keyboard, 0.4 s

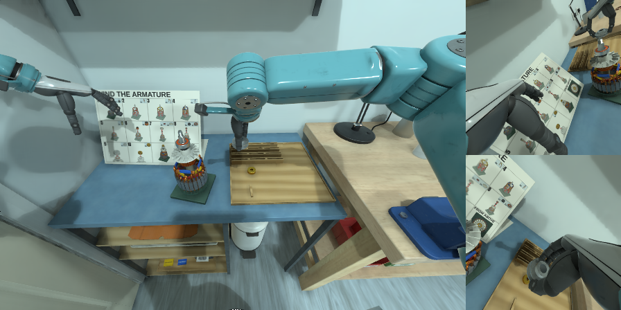R 21 280 375, -1 100 0, 14 0 99, 42, tips 15 18 124, 21 75 125, 4 75 125. L -402 236 415, 15 99 -2, -57 7 -82, 96, tips 15 12 123, 21 -106 124, 4 -106 125. Base. Head -12 42. Camera 1303, 0 67 74, 100 0 0

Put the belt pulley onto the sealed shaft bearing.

R> a90 r59 s10 x15
